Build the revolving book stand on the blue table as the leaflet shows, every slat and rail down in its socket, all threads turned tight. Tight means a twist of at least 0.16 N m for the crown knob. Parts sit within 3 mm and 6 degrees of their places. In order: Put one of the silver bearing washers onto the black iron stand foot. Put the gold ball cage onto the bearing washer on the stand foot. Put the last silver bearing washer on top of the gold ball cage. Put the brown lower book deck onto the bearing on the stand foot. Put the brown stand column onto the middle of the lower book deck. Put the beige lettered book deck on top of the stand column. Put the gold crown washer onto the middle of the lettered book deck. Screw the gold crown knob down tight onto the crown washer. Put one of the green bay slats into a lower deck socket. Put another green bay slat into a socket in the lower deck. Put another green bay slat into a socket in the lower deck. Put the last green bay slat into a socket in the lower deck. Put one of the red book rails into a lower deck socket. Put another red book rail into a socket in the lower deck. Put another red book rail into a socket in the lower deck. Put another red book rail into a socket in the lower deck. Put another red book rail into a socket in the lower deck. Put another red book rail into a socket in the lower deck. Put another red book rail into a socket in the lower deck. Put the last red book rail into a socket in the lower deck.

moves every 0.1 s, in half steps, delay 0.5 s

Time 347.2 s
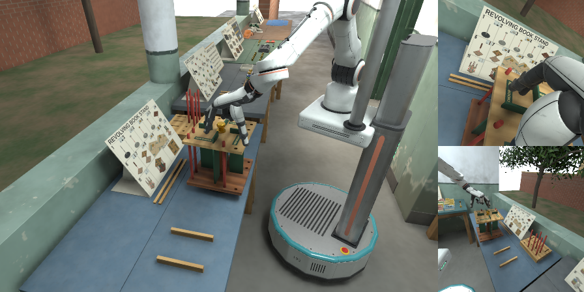C533 R508625463495600499417496556136t521484675i534643679m509649678r486557594l470555584e610527519

R459494629502500499500t500514500i500488500m500488500
R458502627t500512500i500488500m500488500
R457510628t500511500i500488500m500488500
R457514628502500499500t500510500i500488500m500488500
R457516628t500509500i500488500m500488500
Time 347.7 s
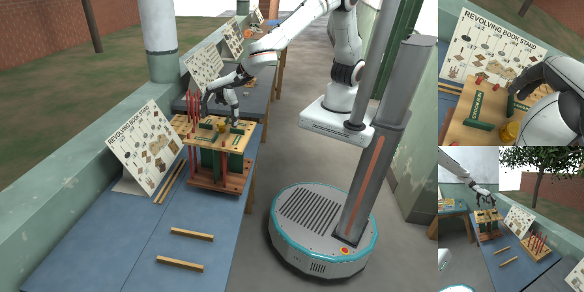C533 R501617485495600498417497556109t522503677i533634678m509633678r486557594l470555584e613520531

R458518627t500509500i500488500m500488500
R460522626501502502500t500508500i500488500m500488500
R458522627503502500500t500509500i500488500m500488500
R457524628t500509500i500488500m500488500
R457522626501502502500t500510500i500489500m500490500
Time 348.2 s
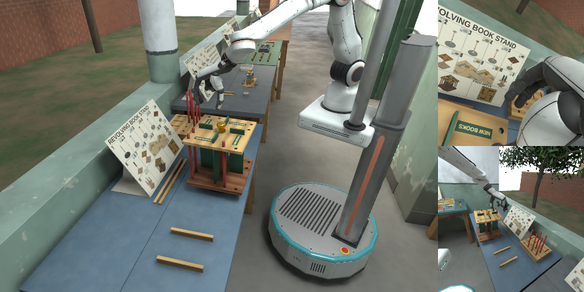C533 R490619520497600498416499555072t522521677i533614678m509614678r486557594l470555584e612518543

R458524627t500510500i500494500m500495500
R458524624503502500500t500501500i500499500m500499500
R460528620t500504499i500496499m500496499r500500498l500500498
R467532607t500503500i500499500m500498500r499500500l500500501
R478542576501502502500t500503500i500498500m500499500r500500499l500500501
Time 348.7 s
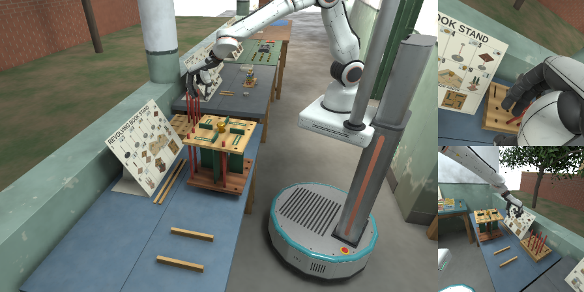C533 R478625555499600499416500555039t522535677i534595678m509595678r486557594l470555584e604521552

R488550544t500500501i500501500r500500501l500500501
R494544518t499500500
R500528503t500501500
R503512497
hold
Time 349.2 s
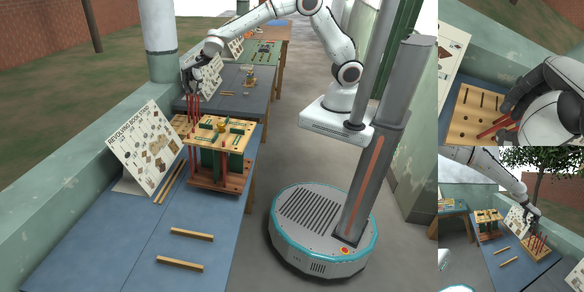C533 R467633588501600499417501556023t522543676i534587678m509587677r486557593l470556584e592529563

hold
R502498499
hold
hold
hold
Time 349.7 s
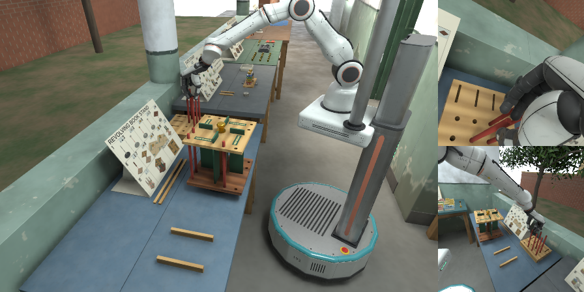C533 R465642594500600499417501556022t521545677i534588678m509588678r486557594l470556585e587533566

R503498497
hold
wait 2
R504494502t500505500i500496500m500495500
R505492503
Rt500505500i500496500m500495500
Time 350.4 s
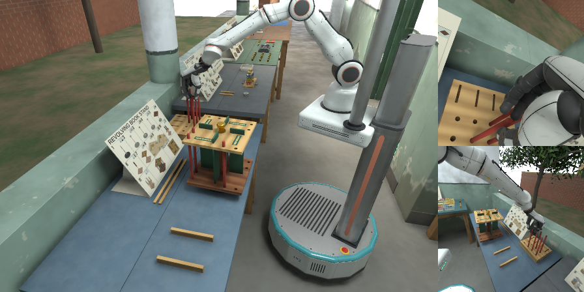C533 R465643593500600500417500556022t521545677i534588678m509588678r486557594l470556585e587533566

R504496502t500505500i500496500m500495500
Rt500504500i500496500m500495500
Rt500504500i500496500m500495500
Rt500505500i500496500m500495500
Ri500495500m500495500
Rt500501500i500499500m500499500
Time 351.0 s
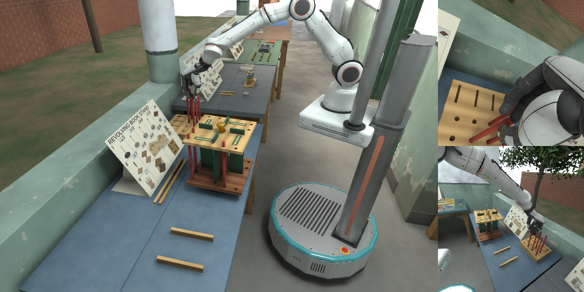C533 R465642594500600499418500557013t522550677i534584678m509583678r486557594l470556585e588533566

Rt500505498i499499499m500499499r500500499l501500499
Rt500509496i499498498m500498497r500500496l501500496
Rt501510496i499496498m500496497
Ri499495498r500500496l501501496
Ri499494498r500500496l501501496
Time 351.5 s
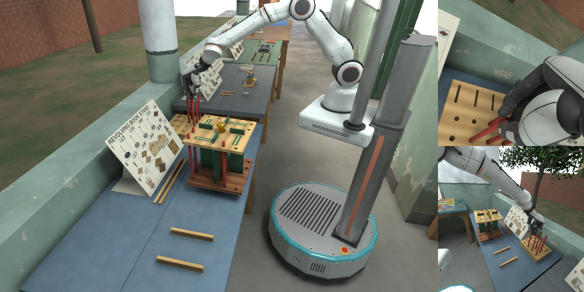C533 R465642594500600500417500556002t522555677i534579678m509577678r486557594l470556585e588533566

R503494500m500497499r500500496
R504478499r500501496l500501497
R504458499r500501496l500501497
R503442500
R503434497502498499500r499501496l500501497
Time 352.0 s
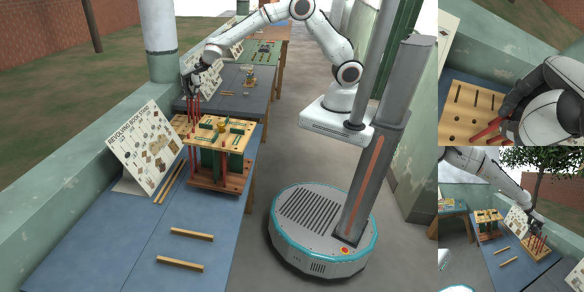C533 R465642594500600500417500556000t522557676i534580678m509576677r486557590l470556581e588533566

R512420480500492497500
R522406458500484494500
R534404435502476493500r500502498l500501498
R541412415504470492500
R548416402502466490500
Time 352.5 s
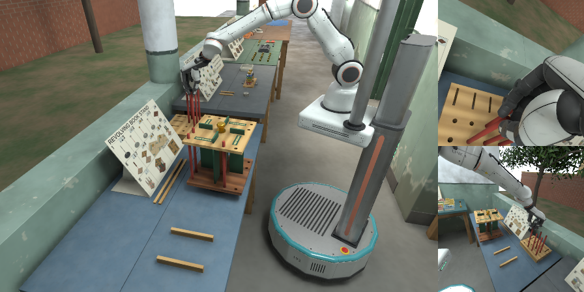C533 R465634594500600500417500556000t522557676i534579678m509575677r486557584l470558576e590530565

R551420399502464490500t501507498i498494498r499502499
R553426398502462490500
R551428396502462490500
R550430395502462493500
R553432392500462494500
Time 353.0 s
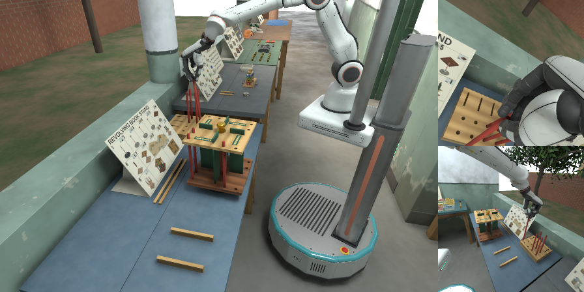C533 R472611580504600503409502541000t522557676i534579678m509575677r486559580l469559572e602522561

R553436390500460494500m500499500
R552438391500460494500
R552440388499460496500
R553442387499458498500
R555448388496458498500
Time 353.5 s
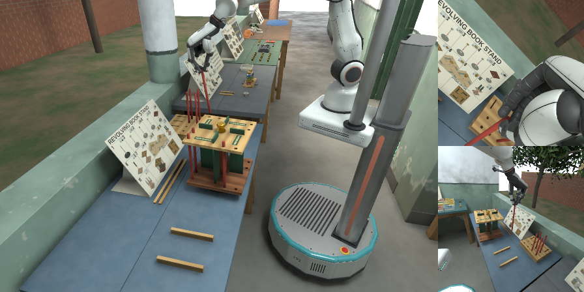C533 R485591552508599509401507508000t522557676i534579678m509575677r485561579l469559572e616515555

R553450387494458500500
R551458384493456501500
R551466381492454499500
R551480381489452499500
R548496381486452499500
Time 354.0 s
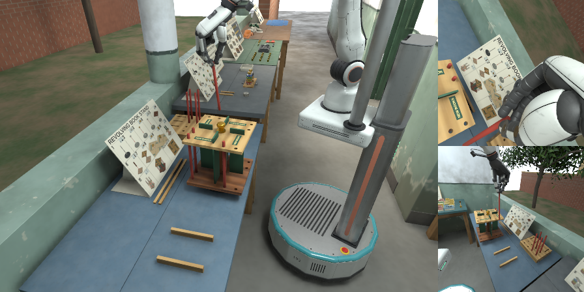C533 R498575522505599515405509470000t522557676i534579678m509575677r485561579l469559572e625512551

R542518389485452497500
R534534398482454497500
R525542418483464496500
R519540439486474496500
R511532467489484496500
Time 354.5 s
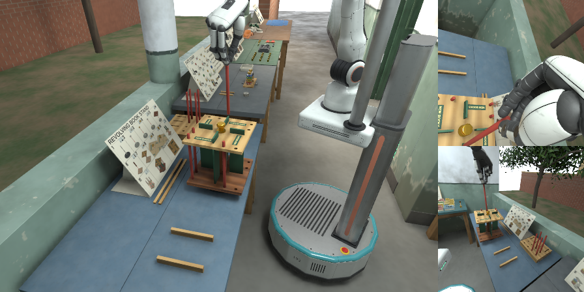C533 R512565490499599511426506433000t522557676i534579678m509575677r485561579l469559572e628511548

R505524488
R502512499
R501504502497500500500
hold
hold
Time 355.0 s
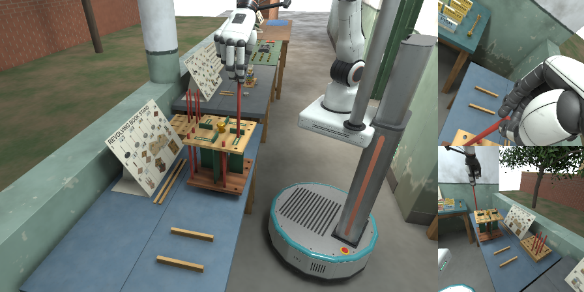C533 R520573463499600499456499410000t522557676i534579678m509575677r485561579l469559572e623513544

hold
hold
R503498503
hold
hold
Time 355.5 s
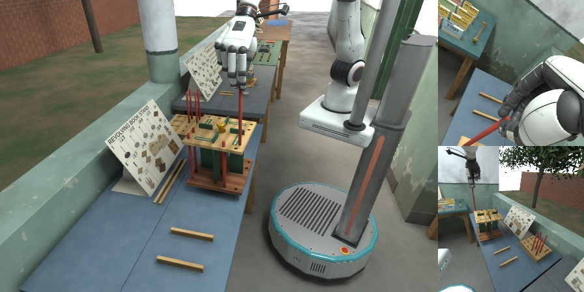C533 R520576461500600496459496409000t522557676i534579678m509575677r485561579l469559572e622514544

hold
R500500503498500501500
R497502503
R497504503497500503500
hold
R500500503
hold
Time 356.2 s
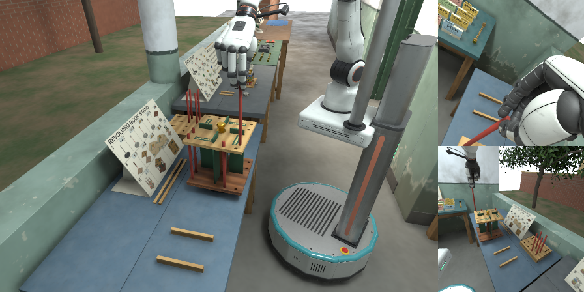C533 R520576462500600496459496409000t522557676i534579678m509575677r485561579l469559572e622514544

hold
hold
R501498502
R496498498
R493498498
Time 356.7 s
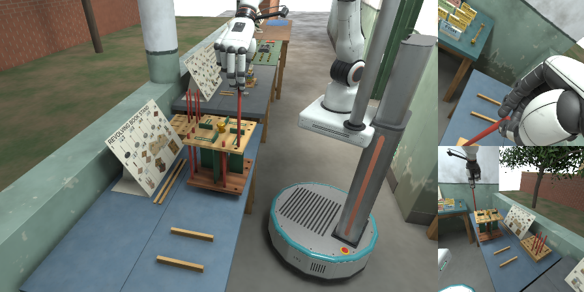C533 R519577462498600494459494409000t522557676i534579678m509575677r485561579l469559572e622514544

R497500500
R501502502
R500504500
R500506500i498493497
R501508502
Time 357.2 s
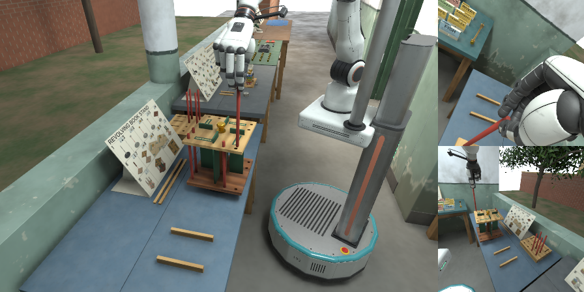C533 R518577461498600494459494409000t522557676i534579678m509575677r485561579l469559572e621514544

R501510502
R501510502
R501510502
hold
R501498502
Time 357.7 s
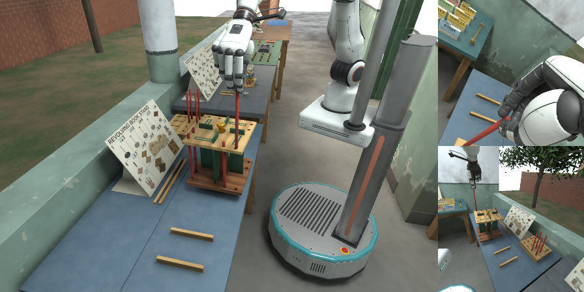C533 R518578461498600494459494409000t522557676i534579677m509575677r485561579l469559572e620514543

hold
hold
hold
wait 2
R503490503
R505482503
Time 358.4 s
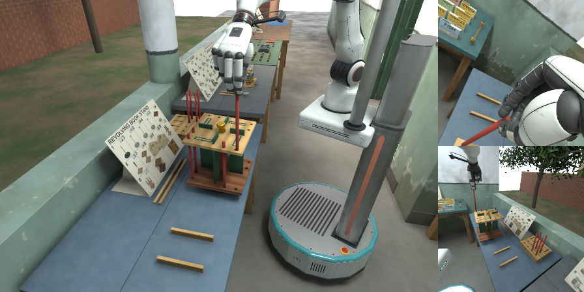C533 R518580461498600494459494409000t522557676i533579677m509575677r485561579l469559572e620514543

R508478506
R511480507
R512482508
R512488505
R508494504
hold
R501498502
hold
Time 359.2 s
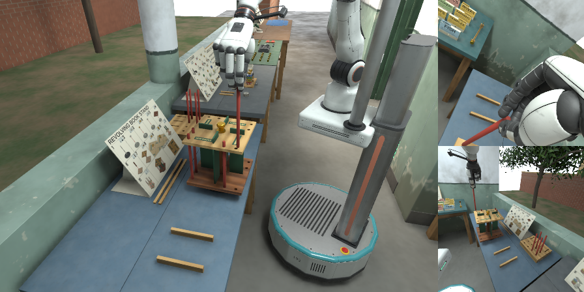C533 R519576462498600494459494409000t522557676i533579677m509575677r485561579l469559572e622514544

hold
R501502502501500502500
R500506500503500503500
R502508499503500503500
R502506499503500503500
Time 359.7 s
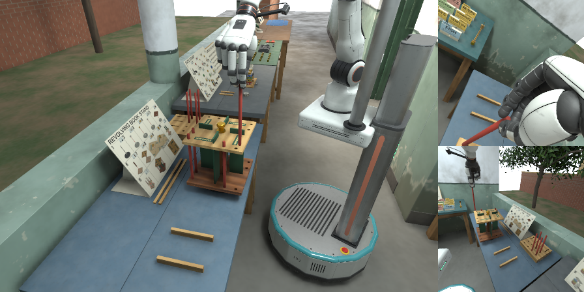C533 R520575462498600494459494409000t522557676i533579677m509575677r485561579l469559572e623513544

hold
hold
hold
R501498502
R497498500
R496498498
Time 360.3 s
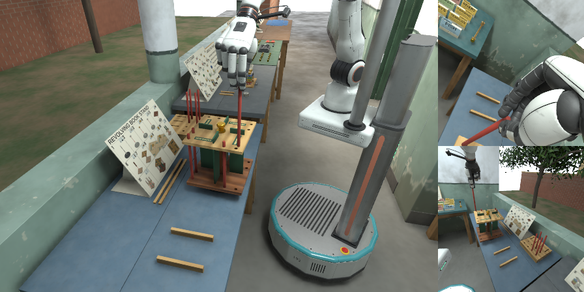C533 R520577462496600496459495409000t522557676i533579677m509575677r485561579l469559572e623513544

R499500498
R500504500
R501504502
R501506502
R501508502
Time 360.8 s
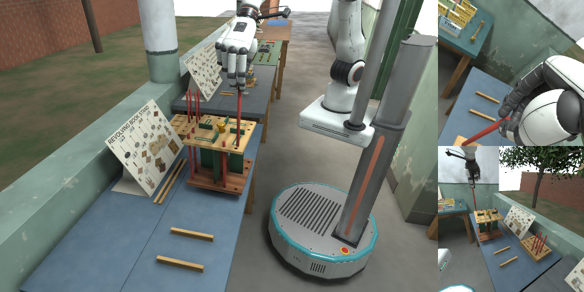C533 R519577462496600496459495409000t522557676i533579677m509575677r485561579l469559572e623513544

R501510502
R501510502
R501508502
hold
hold
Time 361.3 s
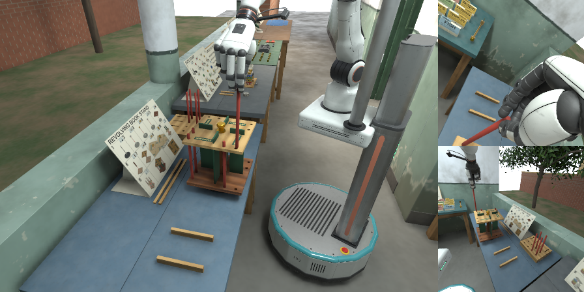C533 R519578461496600496459495409000t522557676i533579677m509575677r485561579l469559572e622514543

R503526503
R503554503
R503582503502498499500i499494499
R504598502
R504606502500498497500
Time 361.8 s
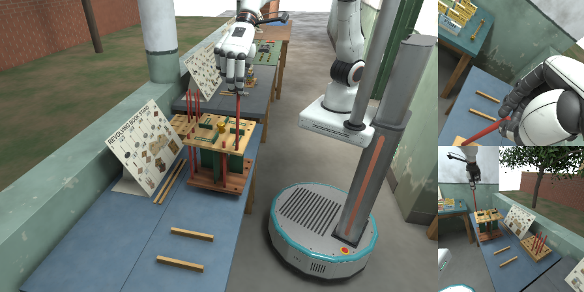C533 R519580461496600496459495409000t522557676i533579677m509575677r485561579l469559572e622514543

R503602503
R504602505t500508498i499496499m500498499
R505598503500498500500
R504582502
R507584502
